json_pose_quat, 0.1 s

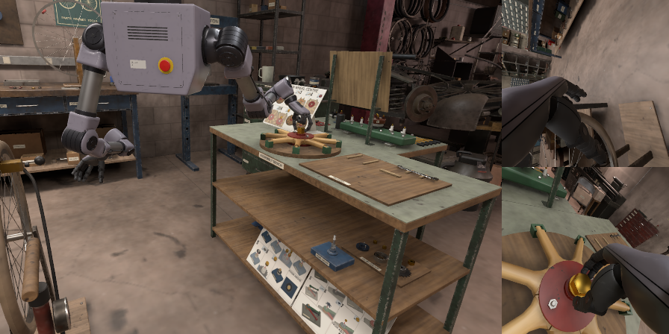R 567 -481 897, 0 0 -100, -34 -94 0, 44, tips 15 18 124, 23 76 125, 5 76 125, -11 40 63, -27 39 55. L 188 445 667, -52 1 -85, -22 -97 12, 96, tips 15 12 123, 26 -105 124, 5 -106 125, -16 -106 122, -40 -102 103. Base. Camera -1030 -449 1232, 93 13 -33, 15 -99 4
{"right": {"position": [0.567, -0.481, 0.897], "rotation": [0.001, 0.985, -0.170, -0.001], "gripper": 0.044, "thumb": [0.015, 0.018, 0.124], "index": [0.023, 0.076, 0.125], "middle": [0.005, 0.076, 0.125], "ring": [-0.011, 0.040, 0.063], "little": [-0.027, 0.039, 0.055]}, "left": {"position": [0.188, 0.445, 0.667], "rotation": [0.030, 0.954, -0.124, -0.271], "gripper": 0.096, "thumb": [0.015, 0.012, 0.123], "index": [0.026, -0.105, 0.124], "middle": [0.005, -0.106, 0.125], "ring": [-0.016, -0.106, 0.122], "little": [-0.040, -0.102, 0.103]}, "base": [0.000, 0.000, 0.000]}

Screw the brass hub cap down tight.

{"right": {"position": [0.569, -0.482, 0.897], "rotation": [0.001, 1.000, 0.004, 0.000], "thumb": [0.015, 0.017, 0.124], "ring": [-0.011, 0.040, 0.066], "little": [-0.027, 0.038, 0.059]}}
